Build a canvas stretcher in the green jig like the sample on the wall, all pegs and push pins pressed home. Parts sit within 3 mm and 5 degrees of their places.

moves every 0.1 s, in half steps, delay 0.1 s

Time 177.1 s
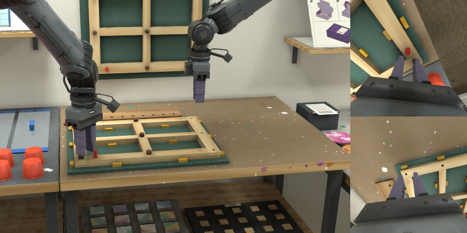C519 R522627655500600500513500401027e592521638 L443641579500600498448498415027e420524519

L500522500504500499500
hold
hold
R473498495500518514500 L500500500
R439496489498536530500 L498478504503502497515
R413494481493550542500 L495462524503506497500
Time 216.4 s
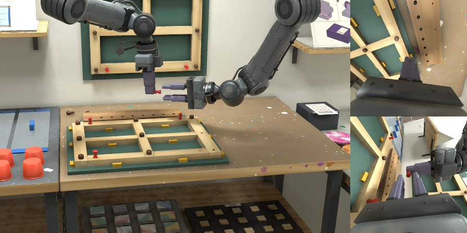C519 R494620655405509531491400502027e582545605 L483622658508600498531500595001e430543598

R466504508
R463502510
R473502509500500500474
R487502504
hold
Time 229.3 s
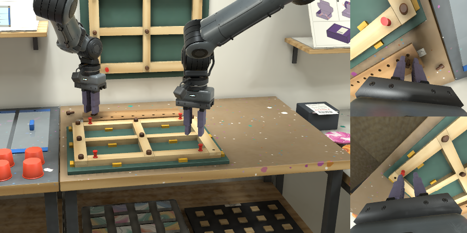C519 R516632592501600500405501532027e571523556 L433643666500600500413500550021e426542592

hold
L501504501
hold
hold
hold
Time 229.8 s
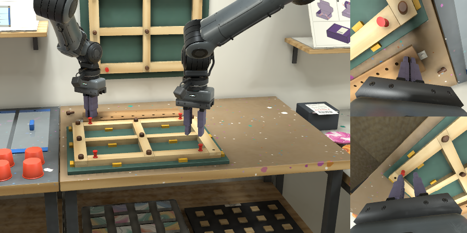C519 R516632592501600500405501532027e571523556 L433646666500600500413500550007e426542593

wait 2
R491500522509500524500 L507472502
R480496549517500550500e582484491 L520444503500502500500
R481490565521500563500e617498521 L551446504500514500500
R474486572522498570500e627516555 L576460505499524499500
R474482577524498577500e606524570 L588468502500540497500
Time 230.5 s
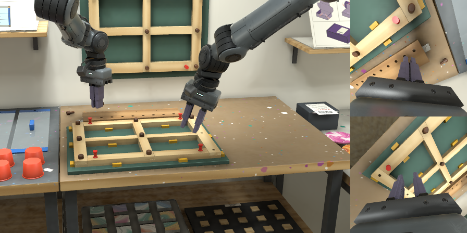C519 R512630603466593513411464529027e586521557 L441636666500600500417500556007e427543589

R470476587525498584500e572532578 L589470489500564494500
R468470600526498588500 L584470478500582494500
R470468617526498588500 L583470476500592494500
R476466628524498580500 L581470475502594493500
R477468632518500563500 L585470474503594492500
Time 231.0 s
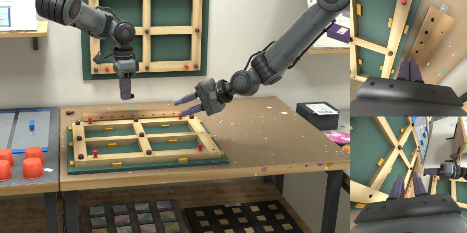C519 R504624630412538529463408511027e602532580 L465628662504600499472502596007e428543591

R472478618513500543500 L585474477503586492500
R460488585507500524500 L578482486502564493500
R458496551503500511500 L561488494502540496500
R475500521 L533494497
hold
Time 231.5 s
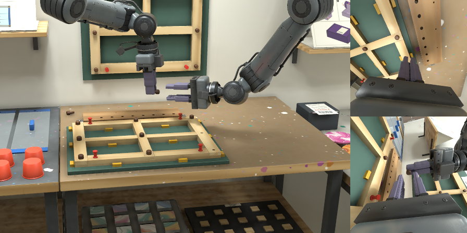C519 R496620654406509532491400503027e591543605 L484622657508600497532500595007e429543598

L500500500500500500500
hold
R493500501
R477502505
R466504508
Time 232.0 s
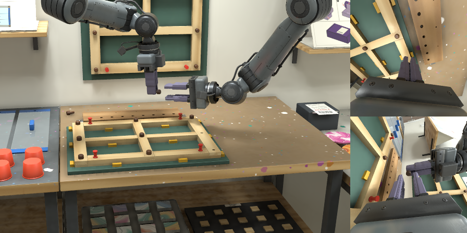C519 R495620654406509532491400503027e590544606 L485622657508600497532500595007e430543599

R467502509
R476502507500500500474
hold
hold
hold
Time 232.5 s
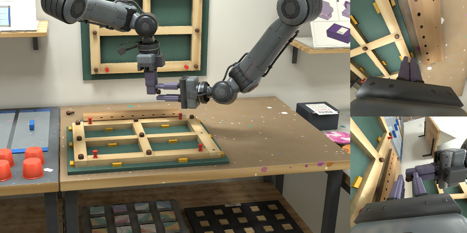C519 R488620656406509532491400503019e584545609 L485622657508600498532500595007e430543599

R500500500
hold
hold
hold
L500500500500500500513
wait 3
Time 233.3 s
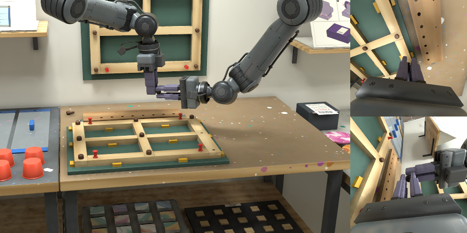C519 R488620656406509532491400503014e584545609 L485622657509600498532500595019e430543599

hold
hold
R504500499 L500492500
R514500495 L499474501
R523500492500500497500 L493468504499492501503
R519500491497500491500 L481486507496470501500
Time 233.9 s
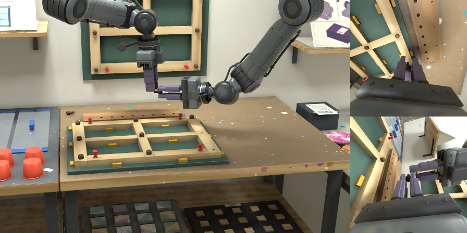C519 R490620655406510532491400503014e585545608 L484618658509600498531499595020e431543598

R514504489495500486500 L467504512496446501500
R513508485493500479500 L454510516496430504500
R519508482492500472500 L449512519494418506500
R525510479489500466500 L447514520493412504500
R526510478488500464500 L444514523494408503500
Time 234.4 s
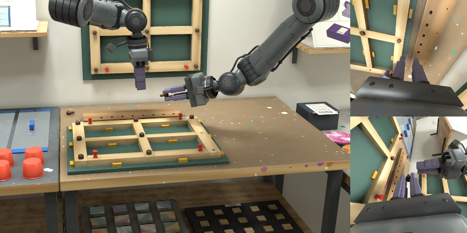C519 R495622651409530530471405509014e592542598 L473620662507600497471504596023e435545593

R526510478488500464500e531480463 L441514523496408504500
R527510477488500464500 L444514523496408504500
R527510474488500464500 L444514523496408504500
R527510474488500462500 L443514521496408504500
R529510475488500462500 L441514523497408506500
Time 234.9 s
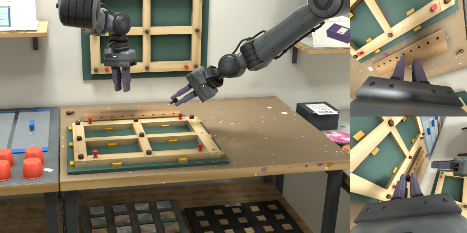C519 R503625644425562525441421519014e599537588 L458624668506600498408506538023e441546588

R529508475490500463500 L443514524497408506500
R529508475488500464500 L443514524496408504500
R530508474487502463500 L444512523497408503500
R530508474488500462500 L444512523498408504500
R530508474488500462500 L443514521498408504500
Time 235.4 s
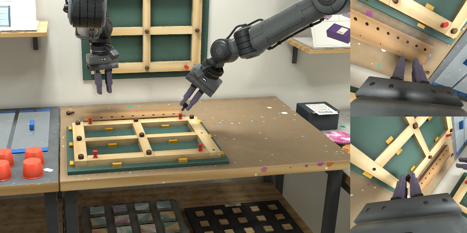C519 R511627638452586516418449527014e600534582 L442628675504600498413503452023e446546590

R532508475490500463500 L443514524498408504500
R532508475488500464500 L443514524498408504500
R530510474487500463500 L444514523498408504500
R529512475488500464500 L443516521498408504500
R526516478491500467500 L443520524500408503500
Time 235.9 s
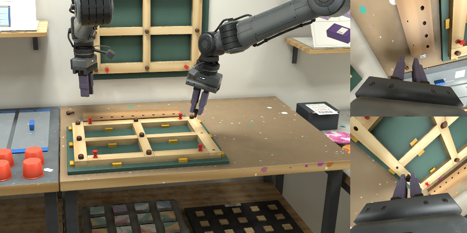C519 R519629630484599505406483531014e597535583 L427632681502600499483499402023e449546598

R523516484493500476500 L449528521500416503500
R514514492496500484500 L460536516500432503500
R507512496497500491500 L474534511500454503500
L487518504500480503500
hold
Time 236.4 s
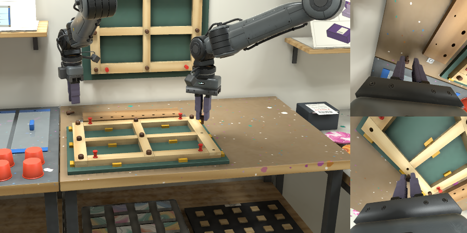C519 R524633627501600500405501531014e595539591 L416640685501600500544499410023e449543612

R501500499
hold
hold
R499514493 L500516500500498500500
R496526487 L499534501
R497526489 L499536501
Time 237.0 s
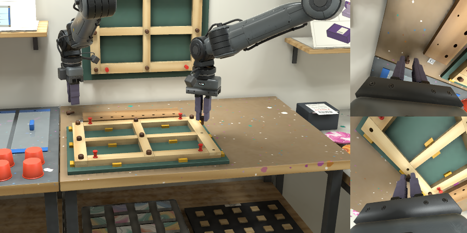C519 R524634627501600500405500531014e595539591 L416641685500600500545500411023e448543613

R499520496 L499532501
R501516499 L501528501
R500514500 L500524500500498500477
L500514500
hold
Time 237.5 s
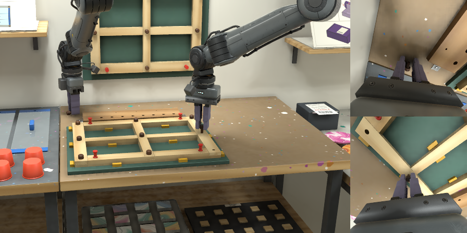C519 R523640625501600500405500531014e592540590 L416650685500600500545499411023e445541620

hold
hold
hold
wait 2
R500506500
R500512500
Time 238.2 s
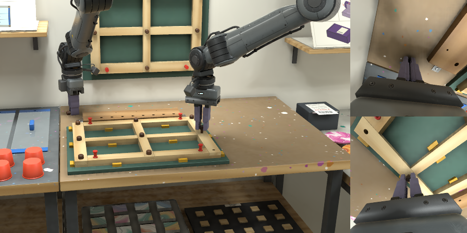C519 R523640625500600500405500531014e592540590 L416651685500600500546499411007e445540620

R500512500
R500512500500500500513
R500510500
hold
hold
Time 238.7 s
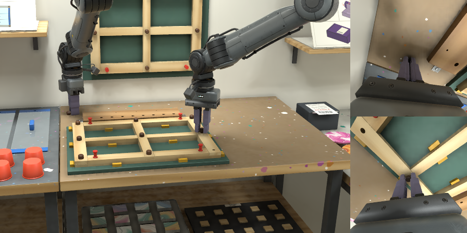C519 R523642625501600500405500531023e590540590 L416651685500600500546499411007e445540620

R500498500
R500482500
R497468500
R484476504
R472496508
